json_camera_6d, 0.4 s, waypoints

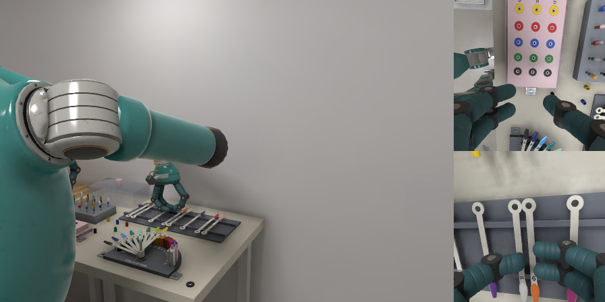R -165 183 1097, 15 98 13, -89 8 46, 7, tips 0 -12 129, 12 11 131, -12 11 131. L -443 103 966, -2 97 24, 42 -21 88, 29, tips 0 24 146, 12 -22 147, -12 -22 147. Base. Camera 474, 1 -97 -23
{"right": {"position": [-0.165, 0.183, 1.097], "rotation": [-0.436, 0.184, -0.881, -0.887, 0.080, 0.455], "gripper": 0.007, "thumb": [0.000, -0.012, 0.129], "index": [0.012, 0.011, 0.131], "middle": [-0.012, 0.011, 0.131]}, "left": {"position": [-0.443, 0.103, 0.966], "rotation": [-0.907, -0.119, 0.403, 0.420, -0.209, 0.883], "gripper": 0.029, "thumb": [0.000, 0.024, 0.146], "index": [0.012, -0.022, 0.147], "middle": [-0.012, -0.022, 0.147]}, "base": [0.000, 0.000, 0.000]}

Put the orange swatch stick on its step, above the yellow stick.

{"right": {"position": [-0.163, 0.206, 1.102], "rotation": [-0.426, 0.191, -0.884, -0.891, 0.080, 0.447], "gripper": 0.007, "thumb": [0.000, -0.013, 0.130], "index": [0.012, 0.012, 0.131], "middle": [-0.012, 0.012, 0.131]}, "left": {"position": [-0.443, 0.103, 0.966], "rotation": [-0.907, -0.118, 0.403, 0.420, -0.209, 0.883], "gripper": 0.029, "thumb": [0.000, 0.024, 0.145], "index": [0.012, -0.022, 0.147], "middle": [-0.012, -0.022, 0.147]}, "base": [0.000, 0.000, 0.000]}
